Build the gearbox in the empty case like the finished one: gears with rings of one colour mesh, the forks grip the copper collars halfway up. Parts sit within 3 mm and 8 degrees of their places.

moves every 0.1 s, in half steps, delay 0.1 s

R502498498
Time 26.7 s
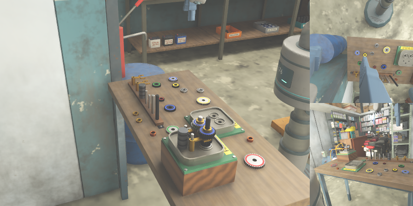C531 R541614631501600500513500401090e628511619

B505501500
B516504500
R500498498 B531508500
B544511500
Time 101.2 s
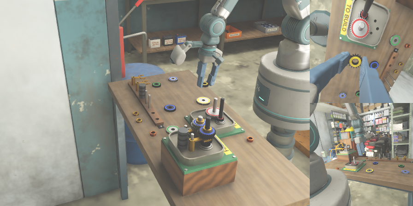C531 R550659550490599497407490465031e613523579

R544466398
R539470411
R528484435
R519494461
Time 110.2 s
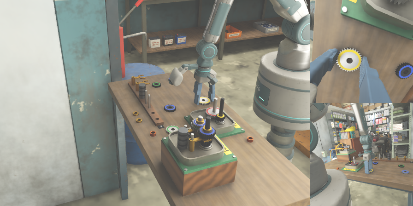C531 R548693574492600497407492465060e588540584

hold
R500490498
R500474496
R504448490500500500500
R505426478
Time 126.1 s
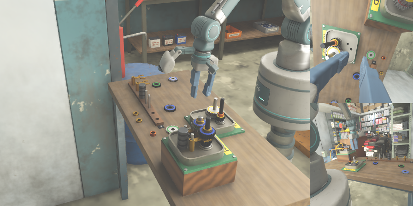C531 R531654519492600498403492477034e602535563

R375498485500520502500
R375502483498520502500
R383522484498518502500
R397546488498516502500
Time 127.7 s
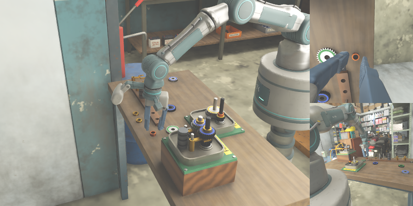C531 R493686513491600500400491498034e574578554

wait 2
R504510502
R506522502
R506532502
R506530502500500500495
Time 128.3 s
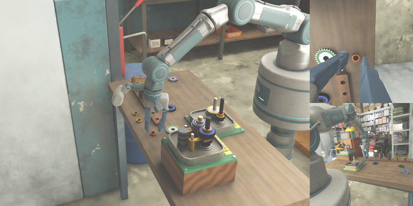C531 R494689512491600500400491498034e573580554

R504524502
R504512502
hold
hold
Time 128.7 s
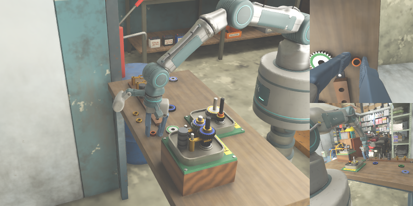C531 R494693512491600500400491498029e573582553

R504502502500500500486
hold
hold
hold
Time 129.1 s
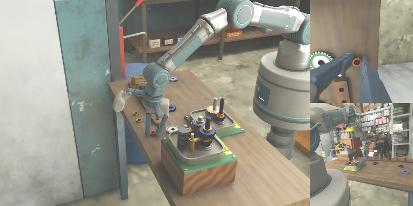C531 R494693512491600500400491498022e573582553

hold
R504502502500502498490
hold
hold
R504488502
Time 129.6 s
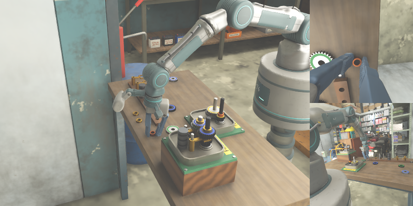C531 R494693512491600500400491499022e573582553

R504470502
R504434504
R506404506
R514380507500496500500
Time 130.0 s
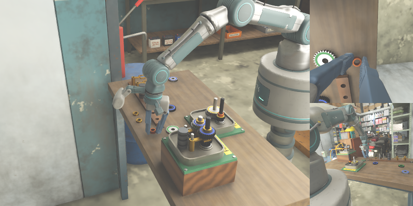C531 R495685513491600500400491499022e575574555

R526376513500492500500
R553388522500488500500
R579414533500486500500
R604450544500482498500
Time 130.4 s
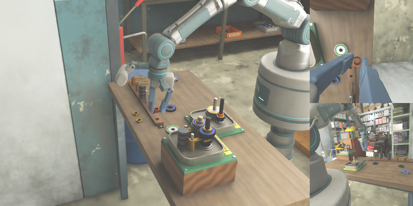C531 R502662516491600499401491493022e585554560

R618480550502480498500
R624498552502478498500
R624500552502478498500
R624498554500480498500
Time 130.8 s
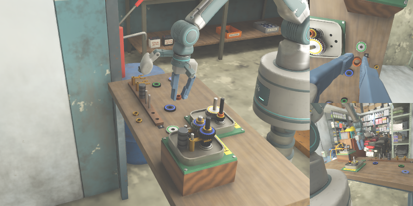C531 R525658526490600498403490479022e599536567

R622498554500482498500
R614500550500486498500
R602504542502488498500
R573508531
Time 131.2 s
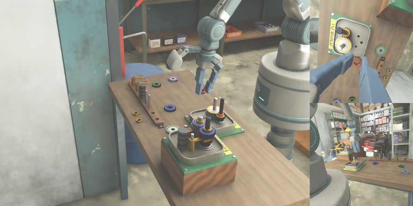C531 R548658536491600497406490467022e613525573

R545510518500496498500
R518508509
hold
hold
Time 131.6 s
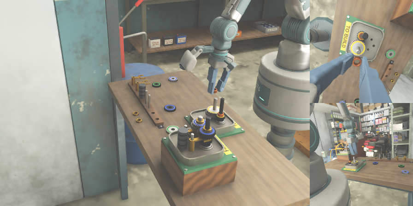C531 R556661540492600497407491465022e614524574

hold
hold
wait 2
R504500498
R506504492
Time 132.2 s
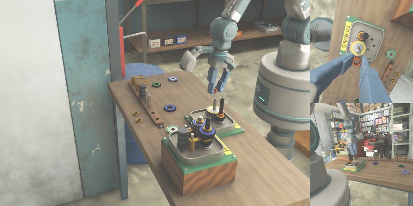C531 R556661540492600497407491465022e614524574

R507510486
R507512484
R505510486
R506506490
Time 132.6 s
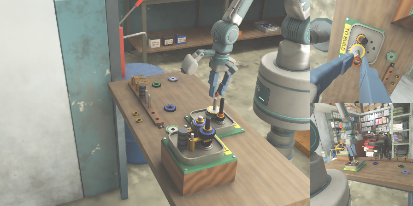C531 R557663536492600497407491465022e613525571

R504506494
R502506500
R500508502
R502510502
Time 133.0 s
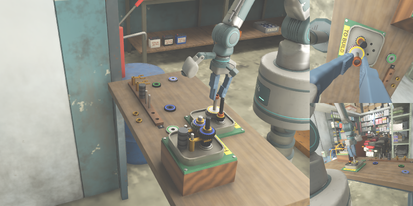C531 R558665535492600497407491465022e612526570

R502518502
R502526502
R500538502
R502544502
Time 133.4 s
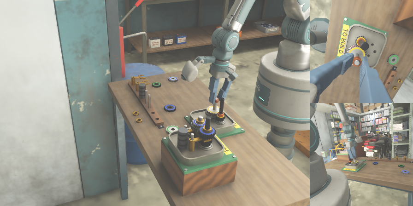C531 R558671535492600497407491465022e609529568

R502540502
R502528502
R502518502
R502510502
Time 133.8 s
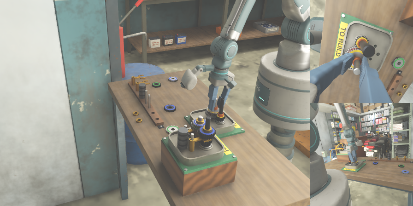C531 R558678535492600497407491465022e605532565

hold
R502500502500500500510
R502500502500500500506
hold
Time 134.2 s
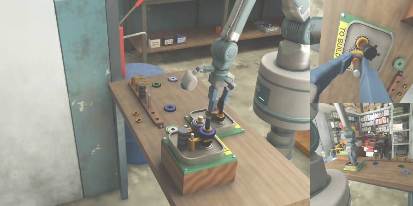C531 R558678535491600497407491465028e605533565

hold
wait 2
R500498502
R498494502
R498484502
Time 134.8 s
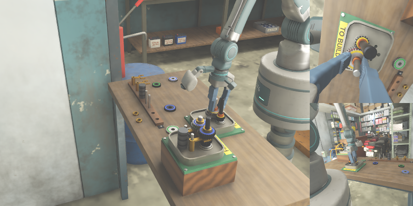C531 R557678535492600497407491465028e605533565

R500468502
R502444502
R498426504500500500490
R472424513
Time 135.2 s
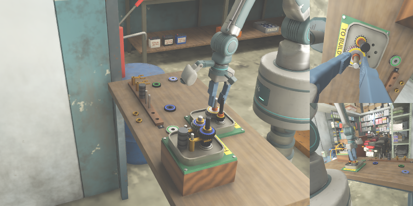C531 R557669535492600497407491465028e610528569

R439438524500498498500
R407464535500494498500
R391484542502492496500
R386496546502490496500
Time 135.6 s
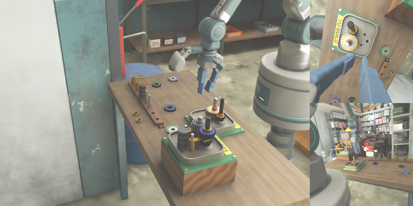C531 R540660541494600497408493461018e605529574

R384498546502490496500
R384500546502490498500
R384500546504490498500
R386502546504490498500
